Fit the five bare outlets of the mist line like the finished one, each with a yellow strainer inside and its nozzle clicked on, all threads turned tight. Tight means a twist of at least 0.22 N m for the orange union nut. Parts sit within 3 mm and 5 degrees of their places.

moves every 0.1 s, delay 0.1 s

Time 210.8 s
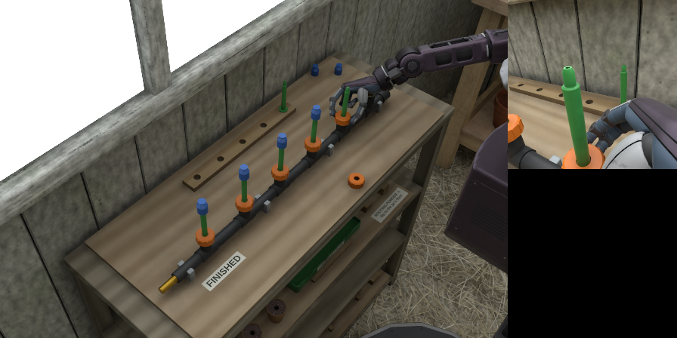C547 R560744520464571439414500551038t513513604i520565605m505562604r492533556l482533550e661699531

Rt500501500i500495500
Rt500501500i500499500
Rt501512498i499494499m500494499r500501498l501500499
Rt502524494i499489497m499489497r500500497l501500498
Rt503531490i499485496m499486495
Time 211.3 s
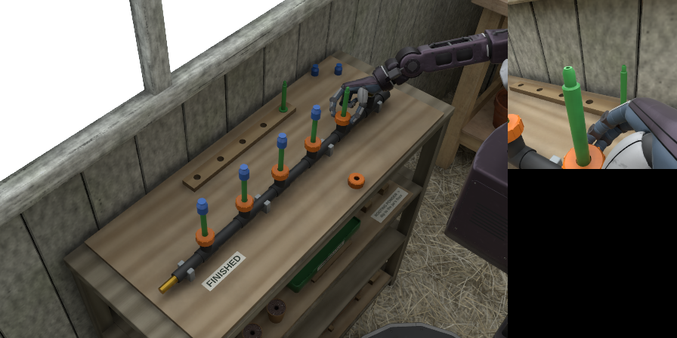C547 R560744520464571439414500552033t513516604i520561605m505562605r492534554l482533549e661699531

Rr500500497l500500498
Ri498485496m500486495l500500498
Rr500500498
Rr500500498l501500498
hold
R500499499500504500500r500500498l500500498
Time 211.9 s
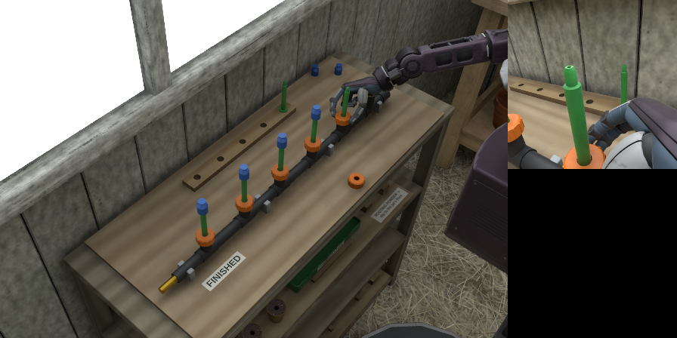C547 R560745520464571439414500552032t513517604i520561605m505561605r492534551l483533546e661699531

R501500499500510499500
R502500498500516499500r500501498l500500498
R502500497500519500500
R502500498500520500500
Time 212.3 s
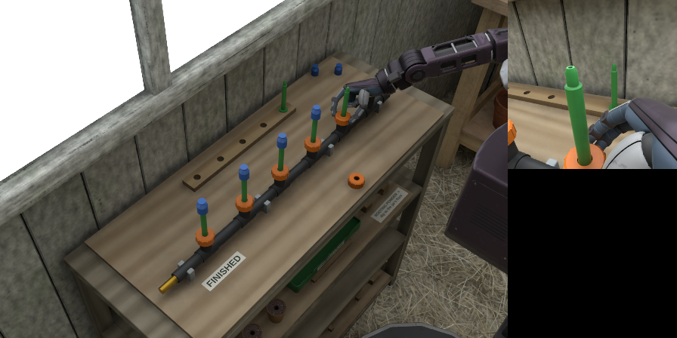C547 R560744520454571447425501566031t511518604i520561605m506562605r492534548l482533544e663697531

R501500499500521500500
R501500499500518501500i498484495m499484494r499501499l500501500
R501500500500511501500
Rt508527491
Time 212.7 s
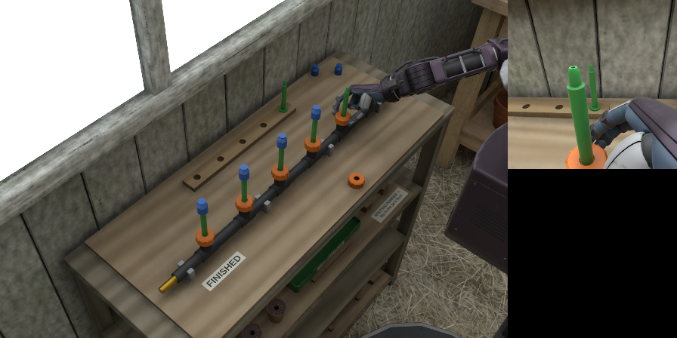C547 R560744519443571457440500580031t509518604i521561605m506563605r492535548l482534543e664702530

hold
hold
R501500501501508500500
R502500500501514500500
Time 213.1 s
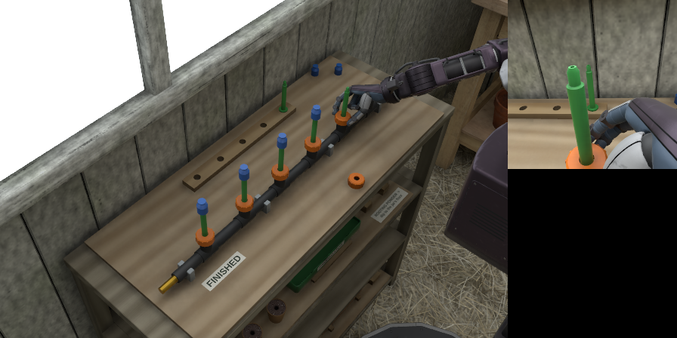C547 R560744520442571459442500582031t510518604i521561605m506563605r491535548l482534543e664703530

R502500499500519500500t509528491r500501499l500501499
R502499500500518500500
R502499500500513500500
R502499501
